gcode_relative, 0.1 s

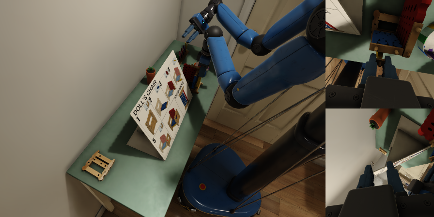R 564 -131 258, 15 84 -52, -66 -30 -68, 28. L 413 -87 133, 0 0 -100, 22 -98 0, 16. Base. Camera 151 667 784, 34 -52 -79, -79 -61 6

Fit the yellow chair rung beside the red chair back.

T2 G91 G1 X0.2 Y-0.1 Z-2.8 A0.0 B0.0 C0.0 S0.0
